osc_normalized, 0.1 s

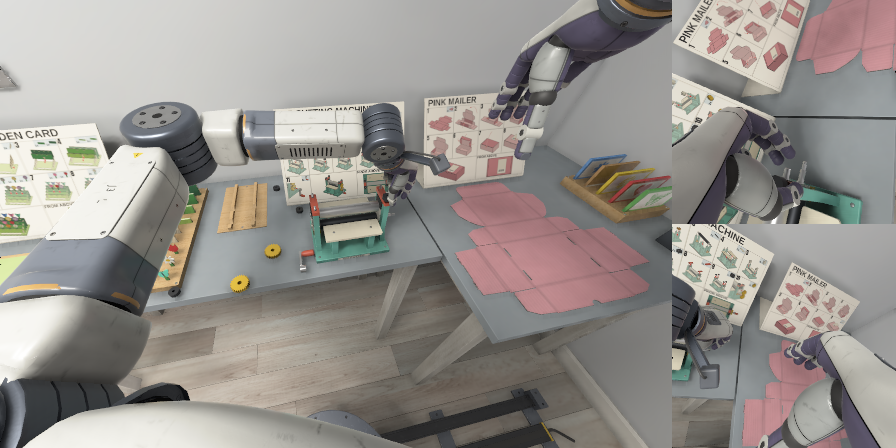R 480 -140 405, 0 0 -100, 100 0 0, 96, tips 15 -12 123, 21 106 124, 4 106 125, -13 107 122, -28 104 102. L 597 -29 169, 0 1 -100, -90 43 0, 26, tips 15 -27 124, 23 -66 125, 6 -68 125, -10 -40 66, -21 -39 59. Base. Camera 127 15 542, 67 16 -72, 23 -97 0

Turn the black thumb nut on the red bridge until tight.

[0.000, 0.000, 0.000, 0.000, 0.000, 0.000, -1.00, 0.000, 0.000, 0.000, 0.000, 0.000, 0.000, 0.000, 0.000, 0.000, 0.000, 0.000, 0.000, 0.000, 0.000, 0.000, -0.007, 0.105, 0.001, 0.000, 0.000, 0.000, 0.47, 0.000, 0.000, 0.000, -0.002, -0.010, 0.003, 0.000, 0.000, 0.000, 0.000, 0.000, 0.000, 0.000, 0.000, 0.000, 0.000, 0.000, 0.000]
